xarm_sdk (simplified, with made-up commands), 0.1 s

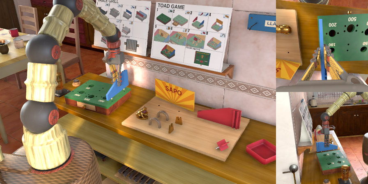R 667 -52 139, 0 0 -100, 24 97 0, 11. Base. Camera -697 -598 829, 85 27 -46, 27 -96 -6
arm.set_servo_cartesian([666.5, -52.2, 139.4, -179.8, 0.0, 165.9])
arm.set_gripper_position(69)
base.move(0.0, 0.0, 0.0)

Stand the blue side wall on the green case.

arm.set_servo_cartesian([665.9, -53.5, 137.8, -179.9, 0.1, 166.0])
arm.set_gripper_position(1)
base.move(-0.2, -0.2, 0.0)
